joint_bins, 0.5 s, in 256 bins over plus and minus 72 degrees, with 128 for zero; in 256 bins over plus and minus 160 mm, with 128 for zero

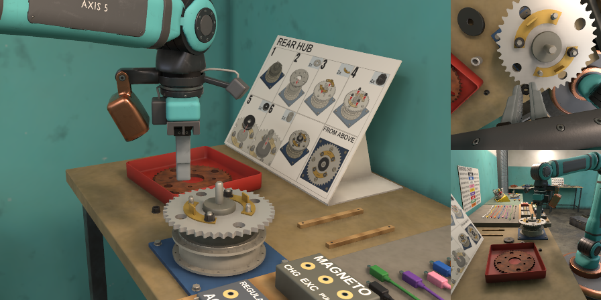R joints -28 -9 110 0 79 -130, 500 234 131, 0 0 -100, -37 -93 0, 12. Base. Camera 180 -513 438, 44 84 -32, 89 -46 0

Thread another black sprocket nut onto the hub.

132 127 131 128 126 79 1 128 128 128
